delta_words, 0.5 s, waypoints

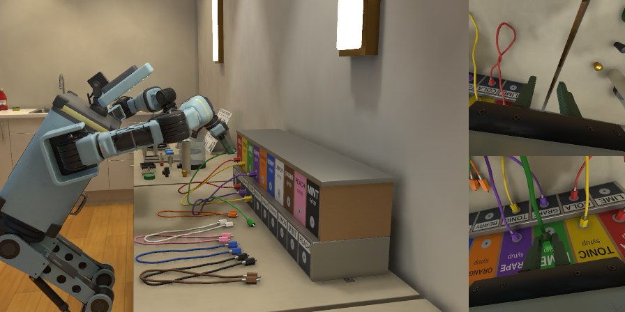R -21 331 1874, 52 84 13, -24 0 97, 19. L -259 328 2159, 26 96 5, -21 1 98, 38. Base. Camera 557, 0 19 98, 100 1 0

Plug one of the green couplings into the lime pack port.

R right 45 down 74 away 13 cw 1 tipleft 1 close 19 L right 0 B500500500
